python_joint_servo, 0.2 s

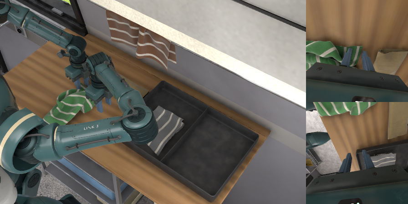R joints 111 51 -109 122 100 -81 -21, 376 -190 145, 0 0 -100, 100 -1 0, 33. L joints 98 10 -121 83 105 -63 -30, 471 25 18, -3 0 -100, 99 -11 -3, 30. Torso joints 380. Base. Camera -254 -878 1290, 50 38 -78, 60 -80 0
right.servo_j([1.935, 0.895, -1.894, 2.136, 1.742, -1.420, -0.372])
right.gripper.move(0.033)
left.servo_j([1.716, 0.171, -2.105, 1.442, 1.838, -1.106, -0.518])
left.gripper.move(0.030)
torso.move(0.380)
base.move(0.000, 0.000, 0.000)

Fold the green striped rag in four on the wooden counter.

left.servo_j([1.712, 0.170, -2.107, 1.440, 1.834, -1.103, -0.517])
